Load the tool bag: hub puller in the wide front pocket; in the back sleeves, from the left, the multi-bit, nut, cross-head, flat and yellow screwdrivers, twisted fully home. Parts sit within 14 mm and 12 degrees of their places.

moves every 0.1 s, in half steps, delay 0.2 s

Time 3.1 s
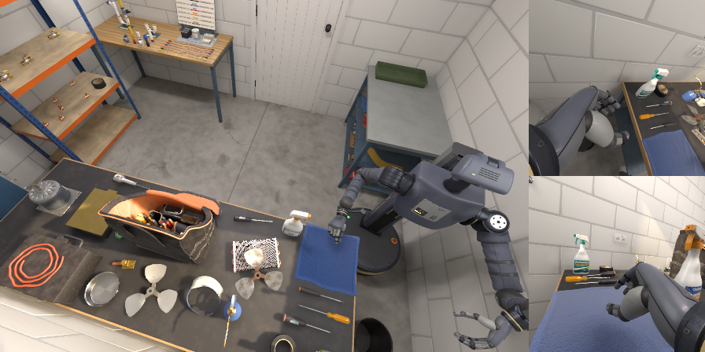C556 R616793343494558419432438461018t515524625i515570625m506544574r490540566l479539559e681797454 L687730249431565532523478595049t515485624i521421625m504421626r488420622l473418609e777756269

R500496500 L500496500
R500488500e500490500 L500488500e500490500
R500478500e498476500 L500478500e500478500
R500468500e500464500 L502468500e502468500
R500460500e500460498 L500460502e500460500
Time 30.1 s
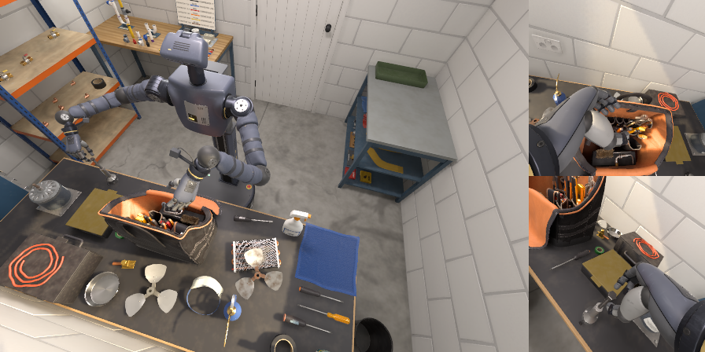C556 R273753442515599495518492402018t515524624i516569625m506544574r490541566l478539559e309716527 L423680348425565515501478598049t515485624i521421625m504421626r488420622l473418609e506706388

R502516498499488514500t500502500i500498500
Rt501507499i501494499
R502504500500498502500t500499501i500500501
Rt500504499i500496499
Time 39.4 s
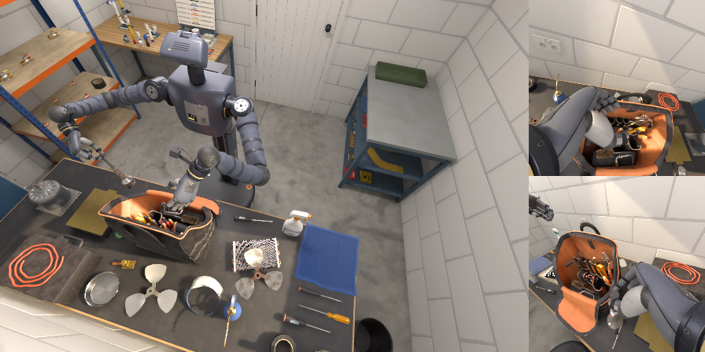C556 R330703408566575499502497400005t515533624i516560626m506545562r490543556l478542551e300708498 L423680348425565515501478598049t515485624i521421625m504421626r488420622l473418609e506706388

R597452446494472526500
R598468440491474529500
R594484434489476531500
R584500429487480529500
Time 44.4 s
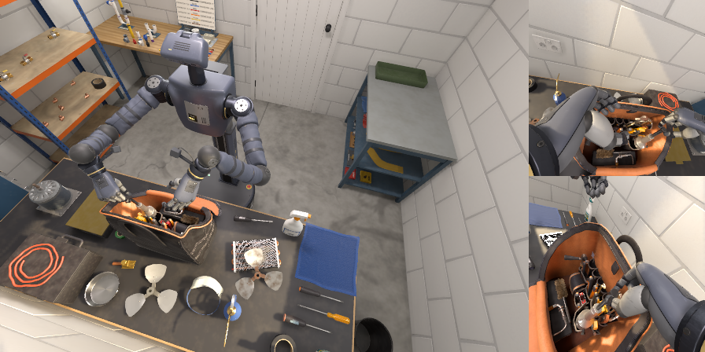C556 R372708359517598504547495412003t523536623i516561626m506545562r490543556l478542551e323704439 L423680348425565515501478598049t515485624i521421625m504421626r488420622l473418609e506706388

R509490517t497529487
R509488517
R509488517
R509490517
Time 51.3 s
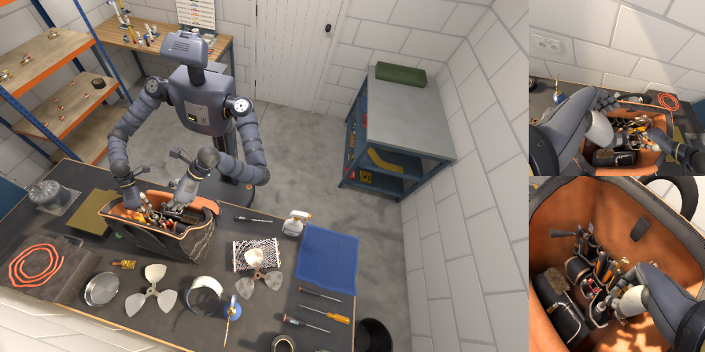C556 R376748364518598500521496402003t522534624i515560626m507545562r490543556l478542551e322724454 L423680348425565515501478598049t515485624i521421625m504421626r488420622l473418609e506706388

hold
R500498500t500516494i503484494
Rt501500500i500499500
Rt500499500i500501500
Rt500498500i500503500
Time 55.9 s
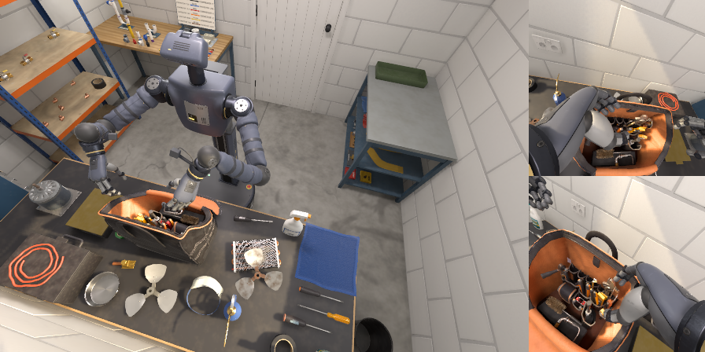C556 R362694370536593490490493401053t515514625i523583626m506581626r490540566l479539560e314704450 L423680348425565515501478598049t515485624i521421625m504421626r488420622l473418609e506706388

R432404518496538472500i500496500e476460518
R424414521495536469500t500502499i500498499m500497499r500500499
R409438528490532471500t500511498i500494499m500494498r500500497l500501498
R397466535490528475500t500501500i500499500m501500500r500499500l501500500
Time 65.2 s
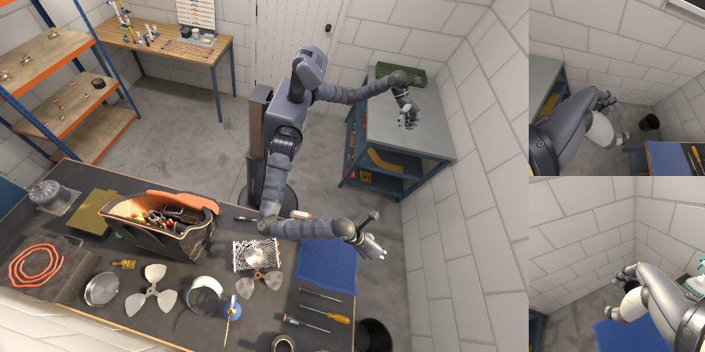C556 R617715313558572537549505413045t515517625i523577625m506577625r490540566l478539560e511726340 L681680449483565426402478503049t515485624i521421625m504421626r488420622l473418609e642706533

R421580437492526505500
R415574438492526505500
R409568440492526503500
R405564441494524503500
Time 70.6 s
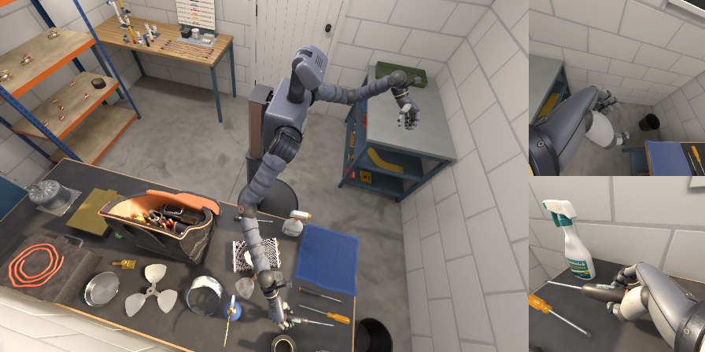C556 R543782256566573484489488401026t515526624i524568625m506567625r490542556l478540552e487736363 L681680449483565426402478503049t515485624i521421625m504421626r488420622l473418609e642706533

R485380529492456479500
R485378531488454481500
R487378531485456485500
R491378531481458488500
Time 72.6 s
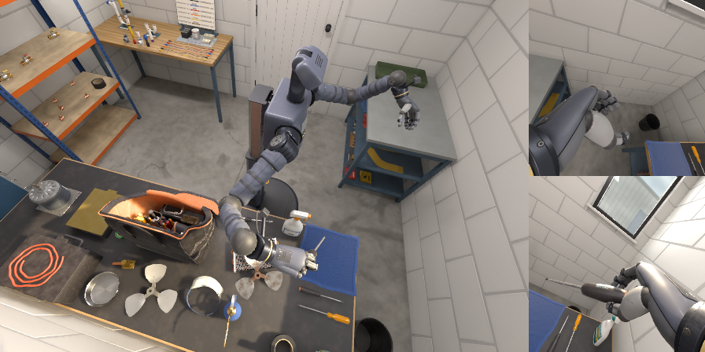C556 R541681291551585489581448473026t516526624i524568625m506566625r490543556l478542551e476709351 L681680449483565426402478503049t515485624i521421625m504421626r488420622l473418609e642706533

B500500487
B500500474
R496498500 L498500498 B500500462
B500500452
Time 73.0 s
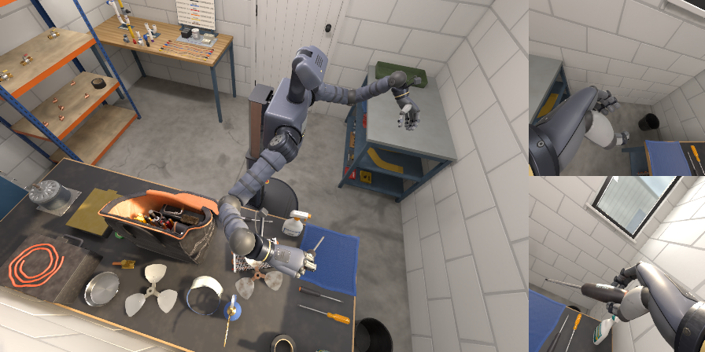C556 R537681291551585488580448471026t516526624i524568625m506566625r490543556l478542551e472709353 L681680445481564426403478506049t515485624i521421625m504421626r488420622l473418609e645706528

R496500500 L498498498 B500500444
L498498498 B500500436
R498498502 B500500430
B500500426
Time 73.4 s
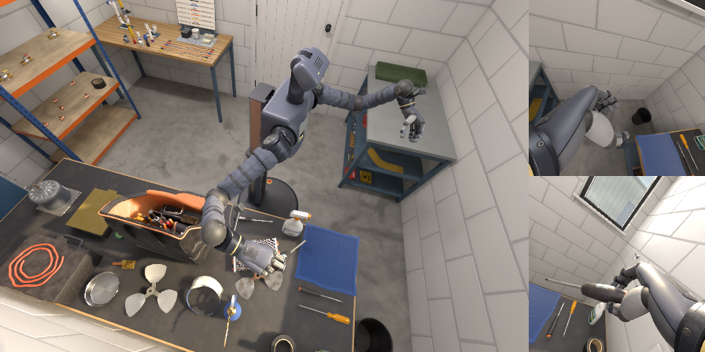C556 R510681292549585481575448459026t516526624i524568625m506566625r490543556l478542551e454709364 L676680422470565430405478520049t515485624i521421625m504421626r488420622l473418609e654706509

L498500500 B500500424
R498498502 B500500423
B500500425
B500500428
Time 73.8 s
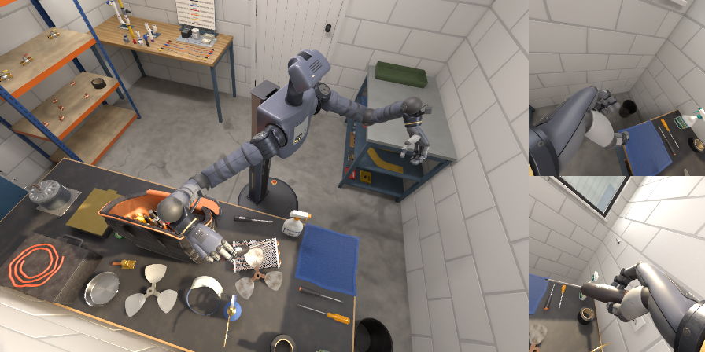C556 R471681301543585470564448443026t516526624i524568625m506566625r490543556l478542551e433709385 L662680391455565438412478542049t515485624i521421625m504421626r488420622l473418609e660706479

B500500434
L502500502 B500500441
R502498500 B500500450
L504500502 B500500459
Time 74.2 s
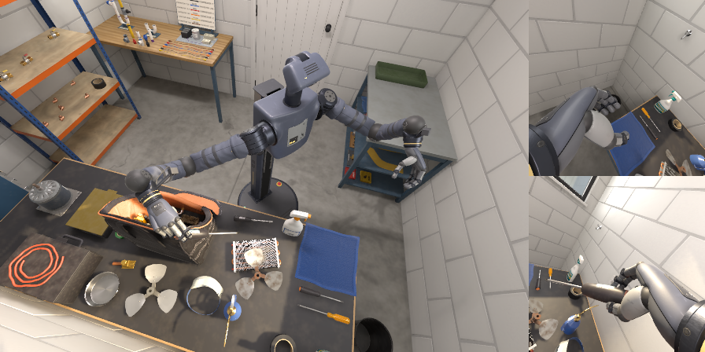C556 R438681318536585462550447431026t516526624i524568625m506566625r490543556l478542551e419709407 L643680365443565449422478559049t515485624i521421625m504421626r488420622l473418609e661706453

R504498500 B500500470
L504500502 B500500482
R504498500
R504498498 L504500502
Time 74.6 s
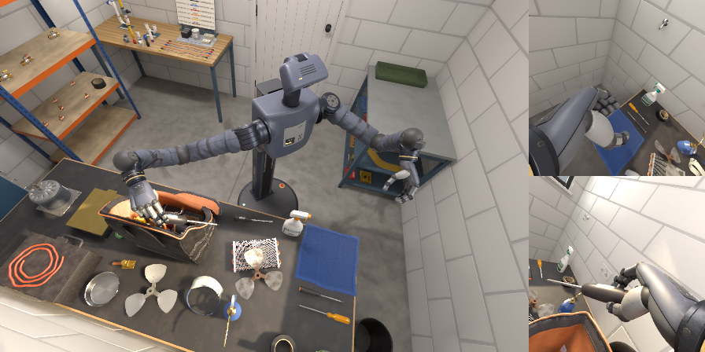C556 R422681329532585458542447426026t516526624i524568625m506566625r490543556l478542551e414709418 L631680353438565456430478568049t515485624i521421625m504421626r488420622l473418609e659706441

hold
L502500502
hold
hold
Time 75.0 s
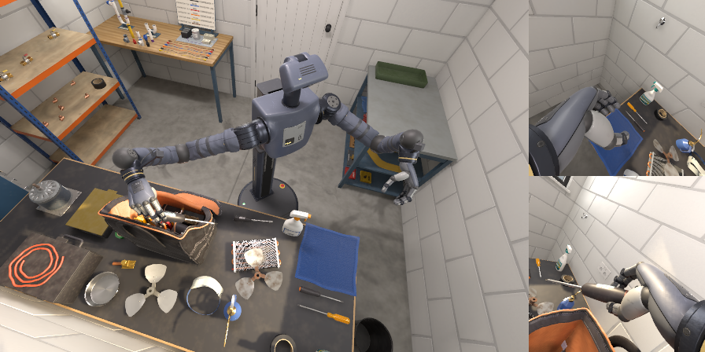C556 R422681330531585457542448426026t516526624i524568625m506566625r490543556l478542551e414709418 L631680353437565456430478568049t515485624i521421625m504421626r488420622l473418609e659706441

hold
hold
R510492529495494510500
R517488556490488521500
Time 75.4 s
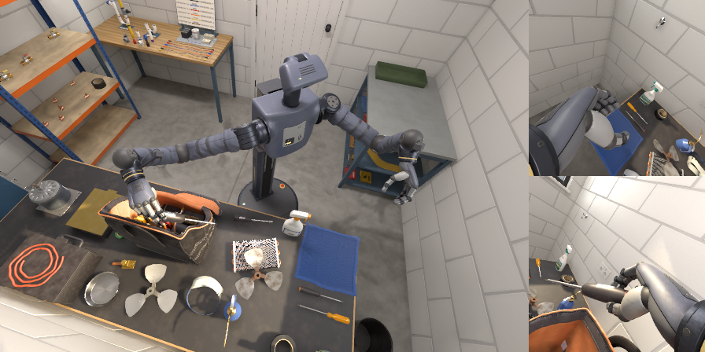C556 R422681329531585458542448426026t516526624i524568625m506566625r490543556l478542551e414709418 L631680353437565456430478568049t515485624i521421625m504421626r488420622l473418609e659706441

R514500571491482533500
R508516571496476544500
R501516556499476552500
R499502536495480556500e493480511
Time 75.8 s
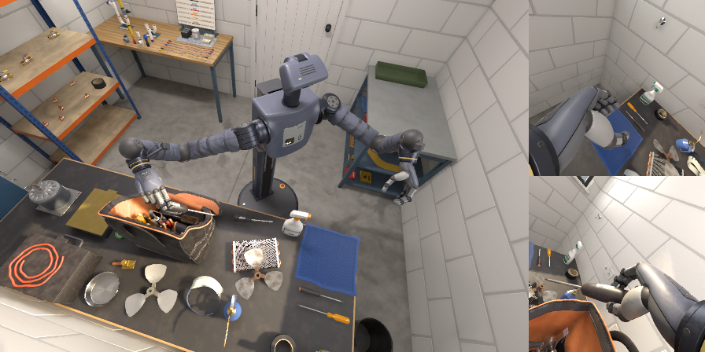C556 R424682343516588456562456435026t516526624i524568625m506566625r490543556l478542551e415711423 L631680353437565456430478568049t515485624i521421625m504421626r488420622l473418609e659706441

R501476514485486555500
R504456498477492552500
R505452486470498550500
R506466476466500545500e504512482
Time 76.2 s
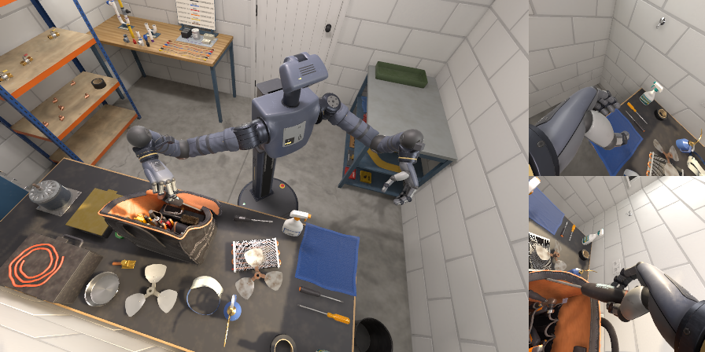C556 R422678347484583447582481446026t516526624i524568625m506566625r490543556l478542551e413707423 L631680353437565456430478568049t515485624i521421625m504421626r488420622l473418609e659706441

R503512466466500539500e518548496
R499556462471500532500
R497572470482500519500
R497562484
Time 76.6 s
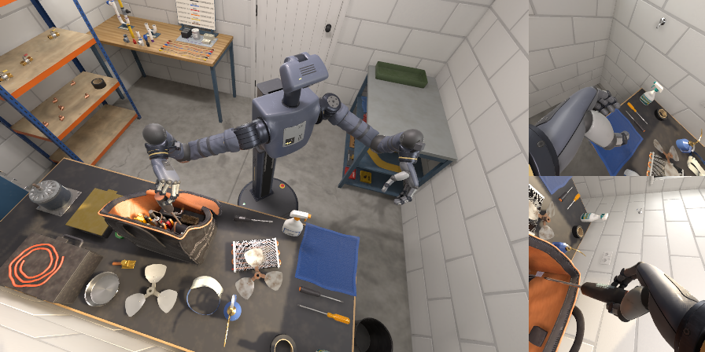C556 R422679339462560430585494448026t516526624i524568625m506566625r490543556l478542551e417716423 L631680353437565456430478568049t515485624i521421625m504421626r488420622l473418609e659706441

R499536494498500500500
hold
hold
R502498502500500500500
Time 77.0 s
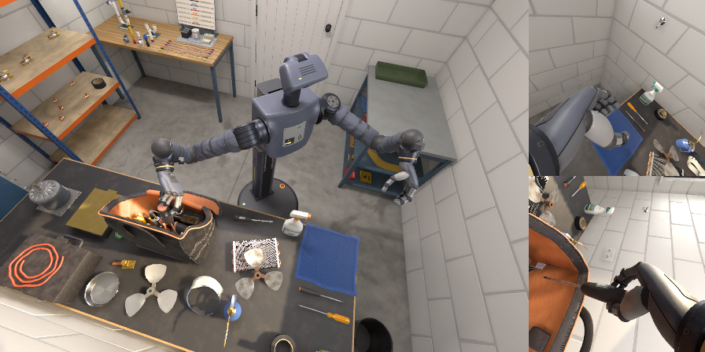C556 R421687337460556428586495448026t516526624i524568625m506566625r490543556l478542551e420722427 L631680353437565456430478568049t515485624i521421625m504421626r488420622l473418609e659706441

hold
R500502502
R498516500496500504500
R496532500491500507500t502532488i498482494m500487494
R496542500492498505500
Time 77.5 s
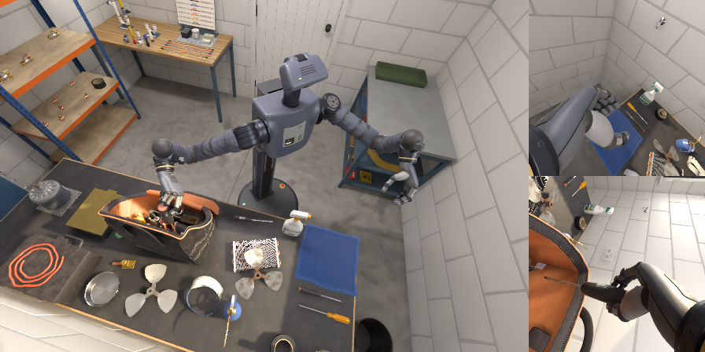C556 R421688337460556427586495448026t516526624i524568625m506566625r490543556l478542551e421724428 L631680353437565456430478568049t515485624i521421625m504421626r488420622l473418609e659706441

R498548498
R500550498
R500548498
R500548496502500500500
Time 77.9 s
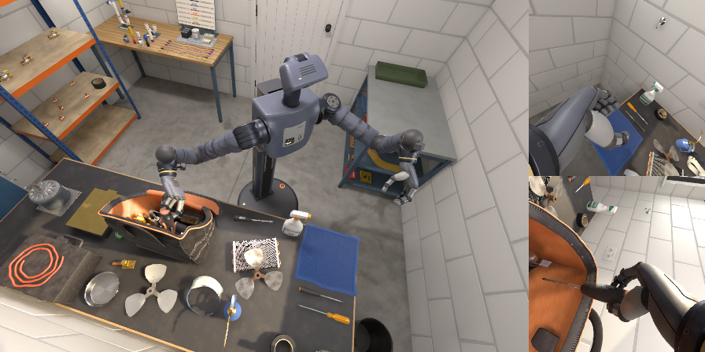C556 R421697336459551425586495449026t515526624i524568625m507567625r490543556l478542551e427732433 L631680353437565456430478568049t515485624i521421625m504421626r488420622l473418609e659706441

R500550496
R499550494502500500500
R499548492502500500500
R499546490504500498500
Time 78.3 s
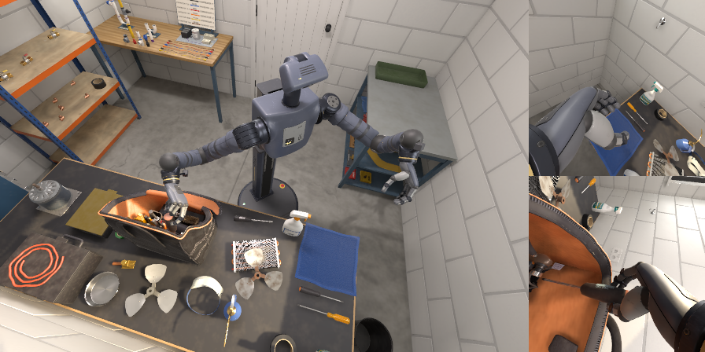C556 R420709335459552425586496449026t515526624i524568625m507567625r490543556l478542551e432737436 L631680353437565456430478568049t515485624i521421625m504421626r488420622l473418609e659706441

R497548490504500498500
R497548490504498498500t504532488m499486495
R497546490504498498500
R497546488506494499500
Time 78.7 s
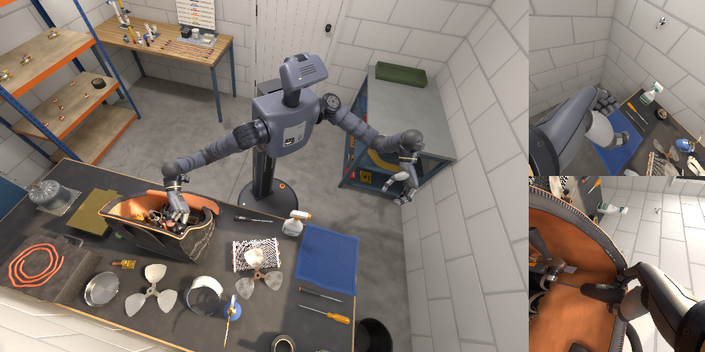C556 R420720333459554427586496449026t515526624i524568625m507567625r490543556l478542551e435739438 L631680353437565456430478568049t515485624i521421625m504421626r488420622l473418609e659706441

R499550484508490501500
R500554480510488503500
R498546482508486503500
R497536492506480501500
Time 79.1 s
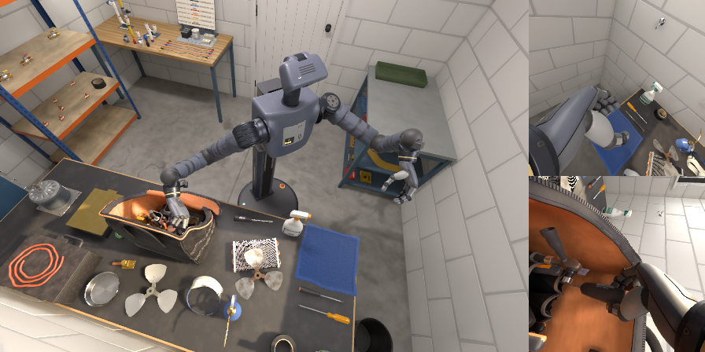C556 R419730330464558427589497454026t516526624i524568625m506566625r490543556l478542551e436740437 L631680353438565456430478568049t515485624i521421625m504421626r488420622l473418609e659706441

R498526498504476500500
R496522500502474502500
R494522497502474502500
R494524497504476500500
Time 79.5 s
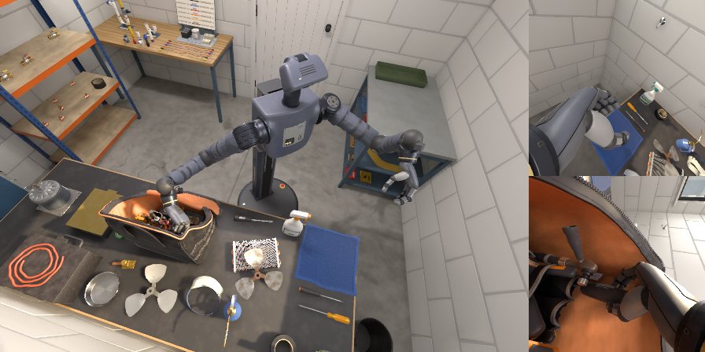C556 R419738328475561424595499468026t516526624i524568625m506566625r490543556l478542551e434739434 L631680353437565456430478568049t515485624i521421625m504421626r488420622l473418609e659706441

R494522497504476500500
R494524497502474500500
R496528498502474500500
R496532498502476502500
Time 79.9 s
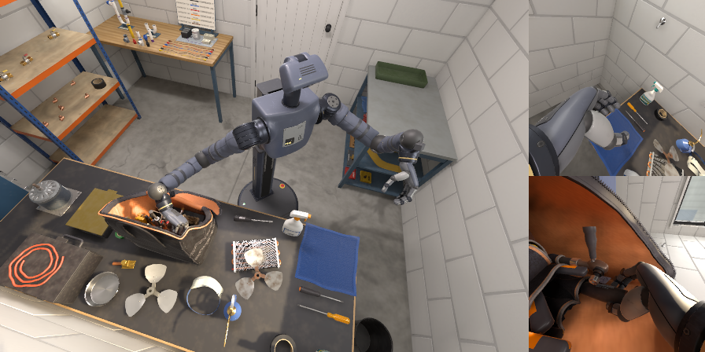C556 R418743327490562422599500487026t516526624i524568625m506566625r490543556l478542551e431736430 L631680353437565456430478568049t515485624i521421625m504421626r488420622l473418609e659706441

R496530498502478502500
R498518498502486500500
Rt502525492i498486496m500490496
Rt501509498i500495499m500496499
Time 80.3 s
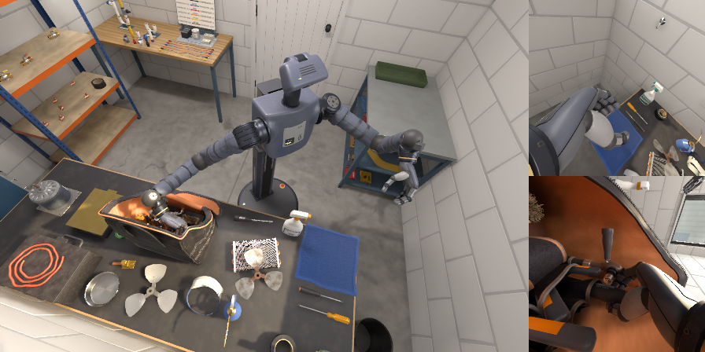C556 R417749326503562422600501505026t516526624i524568625m506566625r490543556l478542551e429734425 L631680353437565456430478568049t515485624i521421625m504421626r488420622l473418609e659706441

R500506502t500499500i501501500m500501500
Rt500498500i501502500m500502500
Rt500498500i501504500m500503500
Rt500497500i501505500m500504500
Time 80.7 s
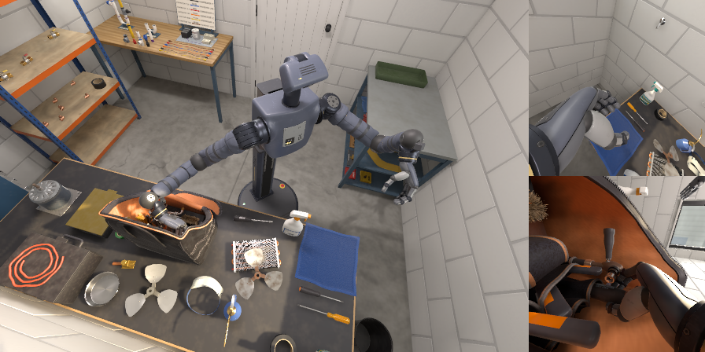C556 R417750326504563423600500506030t517523625i523569625m507567626r490543556l478542551e428734425 L631680353437565456430478568049t515485624i521421625m504421626r488420622l473418609e659706441

Rt499497500i501506500m500504500r500498504l501498503
Rt499499500i501507500r500499503l501497504
Rr500498507l500499503
Rt499501500i501506501r500499504l500500502
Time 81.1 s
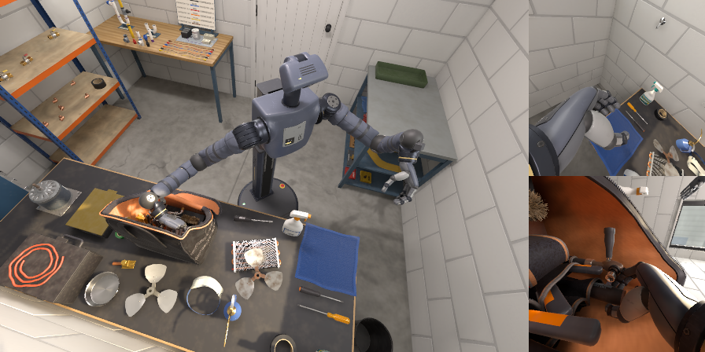C556 R417750326504563423600500506037t516520625i523571625m507572626r490542558l478541553e428734425 L631680353437565456430478568049t515485624i521421625m504421626r488420622l473418609e659706441

Ri501506501r500500504
Ri501505500r500500502l501500502
Rr500500502
Rr500500502l500500502
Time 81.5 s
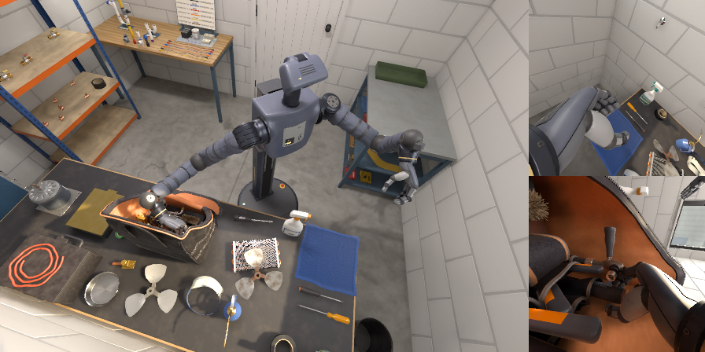C556 R417750326504563422600500506038t516521625i523575626m507572626r490541564l478540556e428734425 L631680353437565456430478568049t515485624i521421625m504421626r488420622l473418609e659706441

Rl500500502
Rr500499501
R502496504
R500470518t499500499l501500501
R499442534502500498500t499500500
R503420554505500492500i500496500l500499501
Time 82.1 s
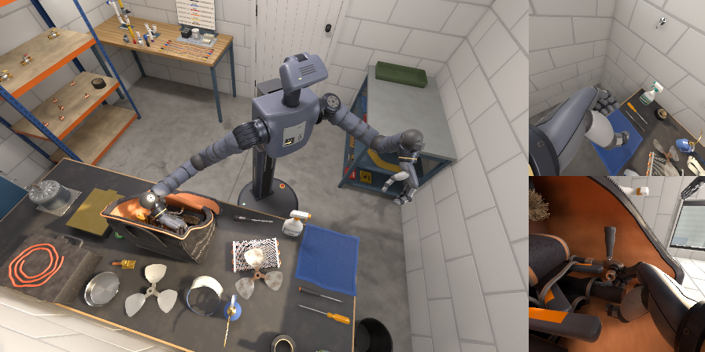C556 R417749327504563423600500506039t515521625i524578625m507572626r490540566l478540558e428734426 L631680353437565456430478568049t515485624i521421625m504421626r488420622l473418609e659706441

R512412571509498485500t500493500i499501500m500507499l500499501
R531426585516496477500m500507500e494484544
R548450591521494470500e504492551
R566476590525490464500i500501500e516508552
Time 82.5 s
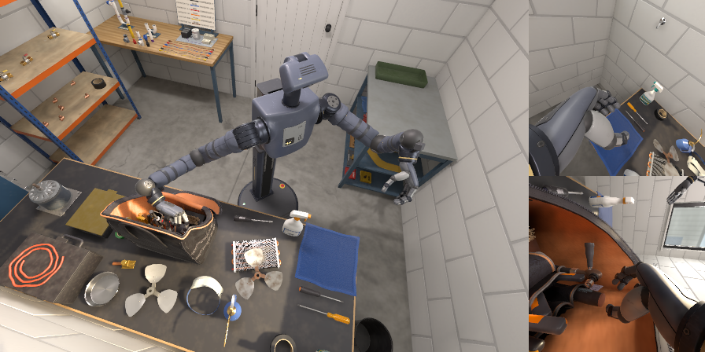C556 R419732340510567426599492507044t515518624i524578625m507576625r490540566l478539560e426730433 L631680353437565456430478568049t515485624i521421625m504421626r488420622l473418609e659706441

R583492582526488460500e526518548
R597498567526488456500
R604496553524486456500
R609486536522486456500
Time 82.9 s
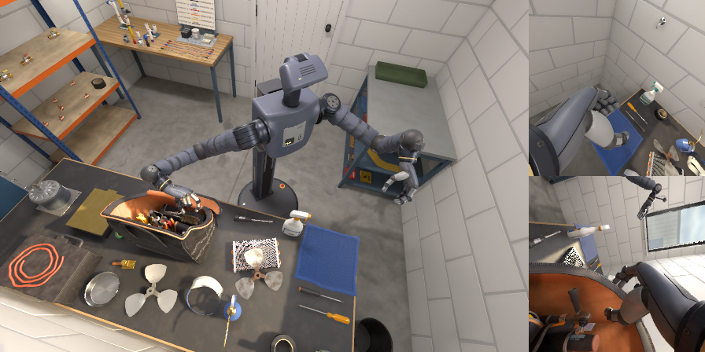C556 R436727359533573440593465510050t515515624i524579625m507579626r490540566l478539560e431733444 L631680353437565456430478568049t515485624i521421625m504421626r488420622l473418609e659706441

R615474520520488458500e531524515
R616464506518490459500e527522508
R613462498520496460500e530524503
R605470493528506460500e535524515
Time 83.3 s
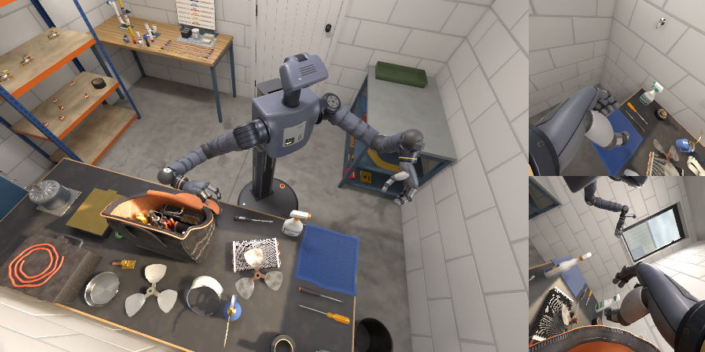C556 R461723366560566455577437510050t515515624i524579625m507579626r490540566l478539560e438739448 L631680353437565456430478568049t515485624i521421625m504421626r488420622l473418609e659706441

R593484494537518465500
R560510501544528474500
R527534508548536482500
R505552514549540490500
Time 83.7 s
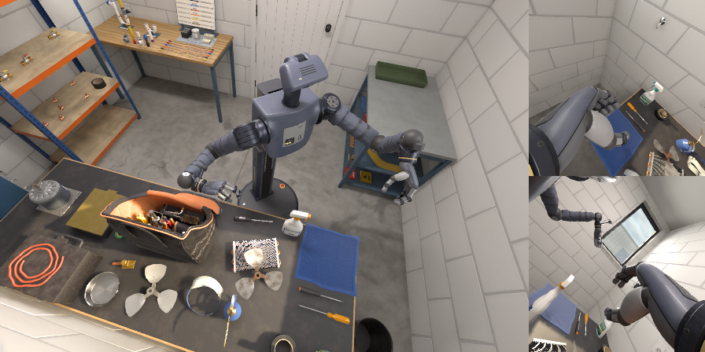C556 R482718366573558465558419488050t515515624i524579625m507579626r490540566l478539560e446741455 L631680353437565456430478568049t515485624i521421625m504421626r488420622l473418609e659706441

R492562517549538496500
R484570517548538498500e525454577
R478574518550538500500e520450570
R474580520550538502500e517452558
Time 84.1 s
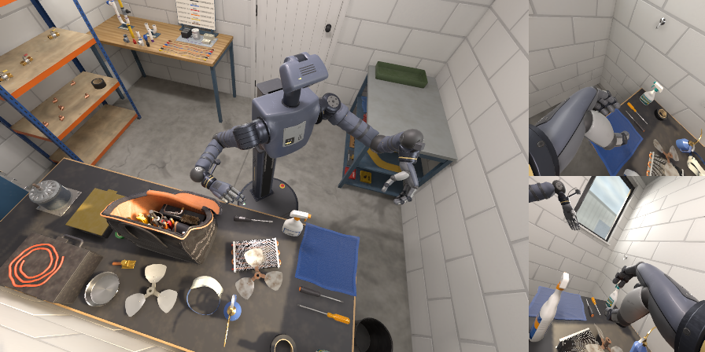C556 R483730369568566467543429444050t515515624i524579625m507579626r490540566l478539560e453734472 L631680353437565456430478568049t515485624i521421625m504421626r488420622l473418609e659706441

R474588520550538504500e508448549
R474598520550538504500e495446538
R472606520550536506500
R474614518546532506500
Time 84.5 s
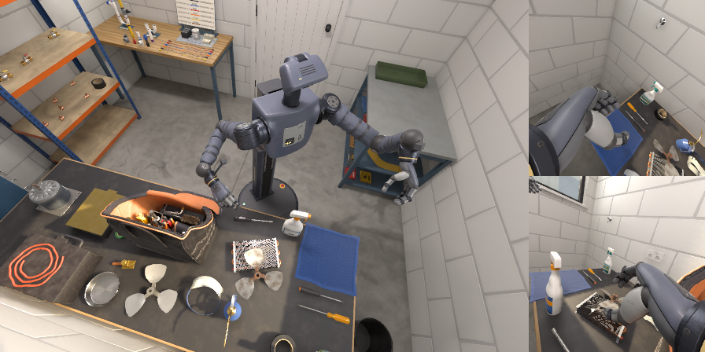C556 R477749374558578477522457412050t515515624i524579625m507579626r490540566l478539560e455723483 L631680353437565456430478568049t515485624i521421625m504421626r488420622l473418609e659706441

R481616516540528505500
R489618513532524505500
R497614510526518506500
R505594506518512506500e512530483
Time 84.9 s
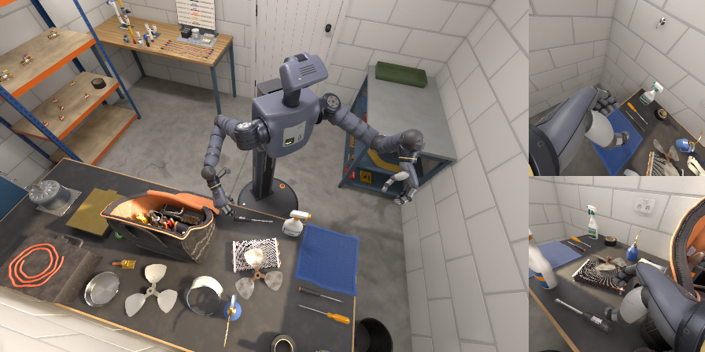C556 R472775378552585491501489401050t515515624i524579625m507579626r490540566l478539560e455723483 L631680353437565456430478568049t515485624i521421625m504421626r488420622l473418609e659706441

R506568501510506503500
R504534500
R502510500
hold
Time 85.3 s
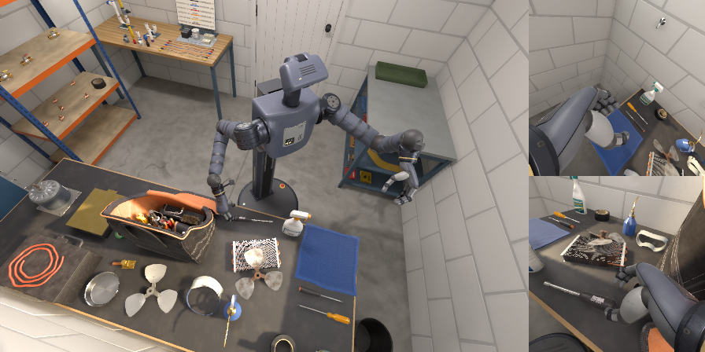C556 R473793379550587497493500400050t515515624i524579625m507579626r490540566l478539560e457729480 L631680353437565456430478568049t515485624i521421625m504421626r488420622l473418609e659706441

hold
R506524499
R514548497t500501500m500499499
R516554495t500505500i500498500m500497499l500500499
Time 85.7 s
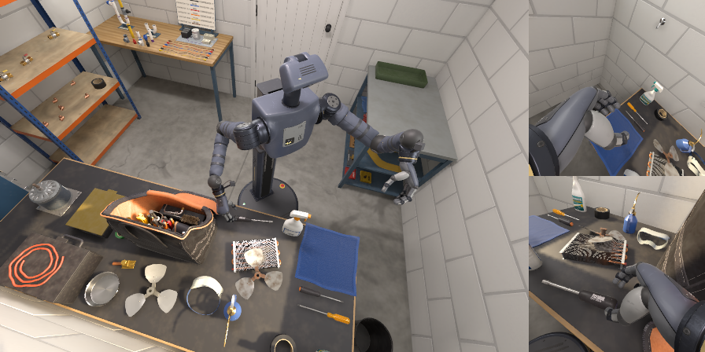C556 R473794379549587497493500400050t515515624i524579625m507579626r490540566l478539560e457729480 L631680353437565456430478568049t515485624i521421625m504421626r488420622l473418609e659706441

R514550497t500502500m500498500l501500500
R512544499t500504500i500498500m500498500l500500499
R508534499t500499500m500500501l501500500
R504518500m500501500
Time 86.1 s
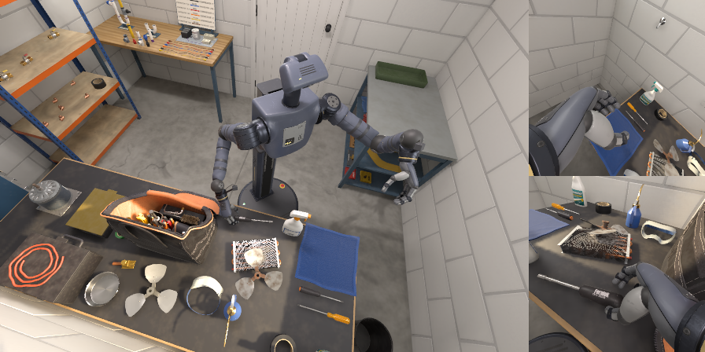C556 R477806379550587497493500400045t515517624i524578625m507577625r490540566l479539559e460734477 L631680353437565456430478568049t515485624i521421625m504421626r488420622l473418609e659706441

hold
hold
Rt500504500i500496500m500496500
Rt500505500i500495500m500495500
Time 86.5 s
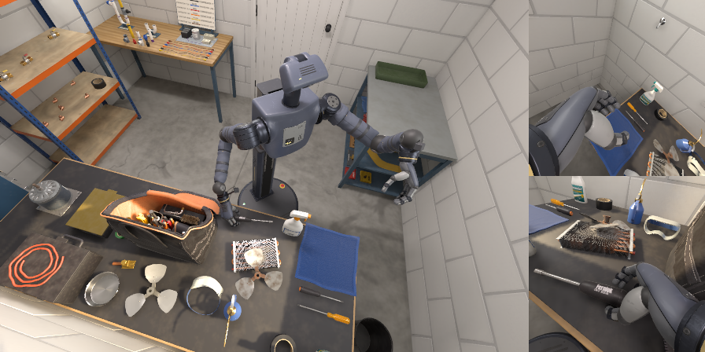C556 R477809379549587497493500400046t515517624i524577625m507578625r490540566l479539559e460735476 L631680353437565456430478568049t515485624i521421625m504421626r488420622l473418609e659706441

Ri500495500m500495500
Rt500504500i500495500m500495500
Rt500503500i500495500m500495500
Rt500503500i500495500m500495500
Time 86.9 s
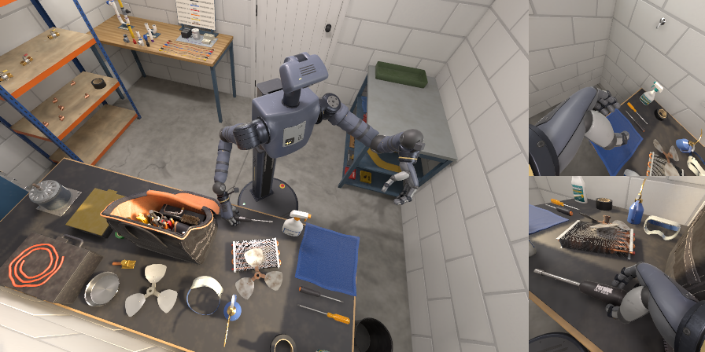C556 R477809379549587497493500400035t515522624i524571625m507571625r490540566l479539559e460735476 L631680353437565456430478568049t515485624i521421625m504421626r488420622l473418609e659706441

Rt500499500i501500500m500498500
Rt501512498i499496499m499496499r500500499l500500499
Rt502524493i499490497m499491496r500500497l500500498
Rt503533489i498485496m499486494l500500497
